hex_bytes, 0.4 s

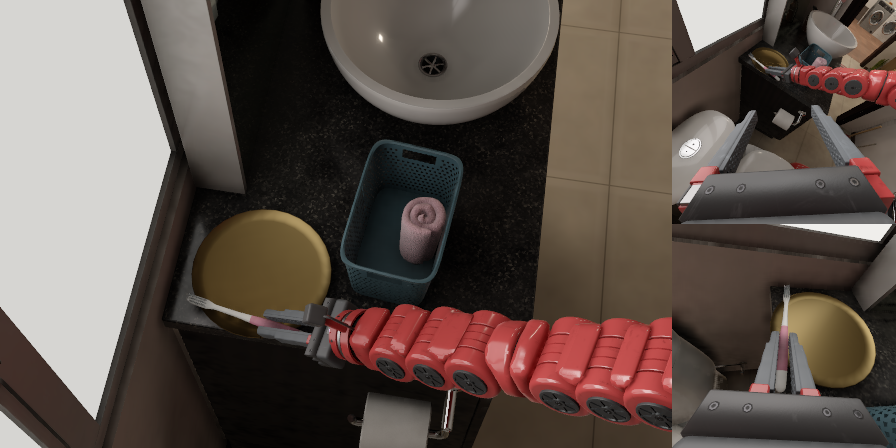R -109 1313 495, -75 57 32, 34 -9 94, 13. L -31 1082 163, -1 57 82, 86 -41 30, 80. Camera 1344, -1 90 44, 100 2 0

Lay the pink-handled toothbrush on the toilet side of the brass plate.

7FB7DE8148058017FDFFF7F57FD7F48048027FD000
